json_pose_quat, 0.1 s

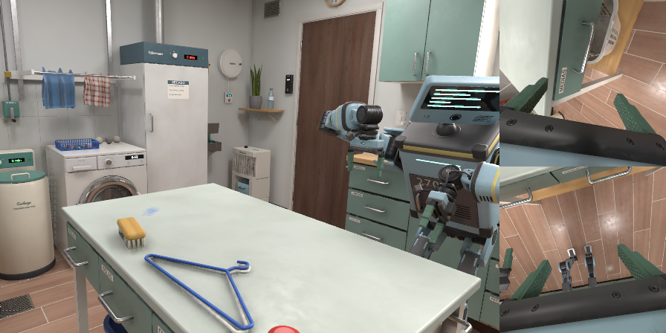R 484 -132 1034, 0 -1 -100, 1 -100 1, 110. L 516 140 887, 64 2 -76, -76 0 -64, 110. Base. Camera 1658 602 1300, -63 -75 -20, -77 64 3
{"right": {"position": [0.484, -0.132, 1.034], "rotation": [0.003, 1.000, 0.006, -0.002], "gripper": 0.110}, "left": {"position": [0.516, 0.140, 0.887], "rotation": [0.248, -0.668, 0.661, -0.237], "gripper": 0.110}, "base": [0.000, 0.000, 0.000]}

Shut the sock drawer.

{"left": {"position": [0.505, 0.153, 0.918], "rotation": [0.212, -0.679, 0.673, -0.200]}}
